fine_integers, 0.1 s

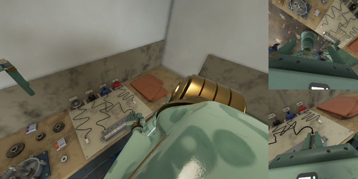R 296 -396 53, 66 -67 -34, -71 -70 0, 13. L 408 -24 462, 0 0 -100, 0 -100 0, 110. Base. Camera 73 -70 649, 39 -61 -68, -84 -54 0
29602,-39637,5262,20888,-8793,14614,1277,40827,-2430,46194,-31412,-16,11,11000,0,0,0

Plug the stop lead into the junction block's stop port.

29630,-39651,5221,20891,-8792,14611,2277,40846,-2428,46180,-31413,-14,8,11000,0,10,-1
